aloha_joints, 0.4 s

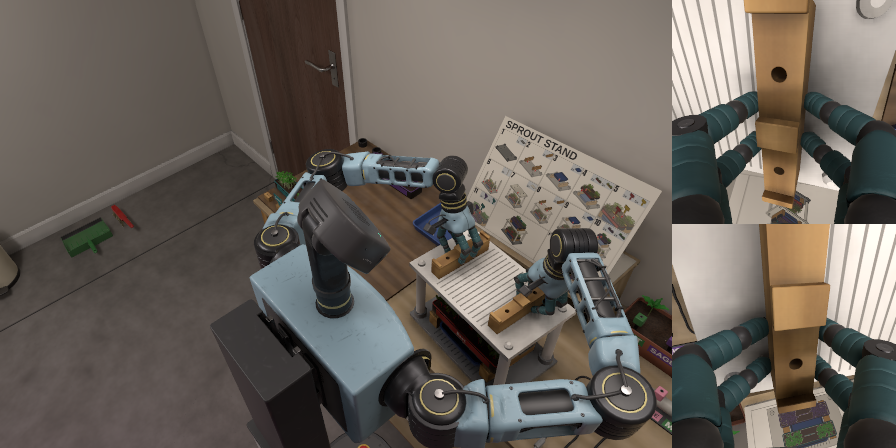R joints 91 44 -84 97 98 -87 -31, 493 -135 261, 0 21 -98, 10 97 21, 27, tips 18 -18 128, 19 26 131, -19 26 131, -19 -18 129. L joints 89 36 -81 99 98 -87 -33, 471 70 270, -2 -24 -97, 9 97 -24, 28, tips 19 22 131, 19 -23 131, -19 -23 131, -19 21 131. Torso joints 708. Base. Camera -231 -492 1254, 38 61 -70, 79 -61 -10
[1.560, 0.635, -1.412, 1.720, 1.711, -1.513, -0.571, 0.25, 0.019, 0.022, 0.131, 0.019, -0.023, 0.131, -0.019, -0.023, 0.131, -0.019, 0.021, 0.131, 1.581, 0.768, -1.460, 1.698, 1.712, -1.515, -0.533, 0.25, 0.018, -0.018, 0.128, 0.019, 0.026, 0.131, -0.019, 0.026, 0.131, -0.019, -0.018, 0.129, 0.708, 0.000, 0.000, 0.000]

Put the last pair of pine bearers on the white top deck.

[1.558, 0.638, -1.413, 1.726, 1.709, -1.508, -0.568, 0.38, 0.019, 0.029, 0.130, 0.019, -0.030, 0.131, -0.019, -0.030, 0.131, -0.019, 0.030, 0.131, 1.579, 0.769, -1.460, 1.700, 1.713, -1.514, -0.534, 0.37, 0.018, -0.028, 0.130, 0.019, 0.029, 0.131, -0.019, 0.029, 0.131, -0.019, -0.029, 0.131, 0.708, 0.000, 0.000, 0.000]
